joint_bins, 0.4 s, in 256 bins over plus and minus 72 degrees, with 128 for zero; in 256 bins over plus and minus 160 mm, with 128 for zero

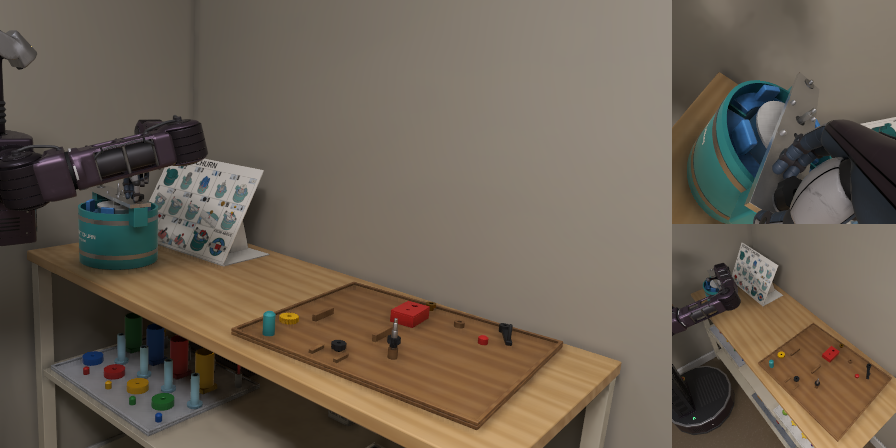R joints 105 18 -95 104 102 -50 3, 414 125 207, 0 0 -100, 12 99 0, 33, tips 14 17 104, 20 63 105, 6 64 106, -8 33 56, -18 33 50. Torso joints 625. Base. Camera -294 -1445 547, 65 72 -22, 75 -66 7

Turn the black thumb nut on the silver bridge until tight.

124 122 131 113 132 124 118 104 128 128 128 128 128 128 128 128 128 128 128 128 128 128 128 128 128 128 128
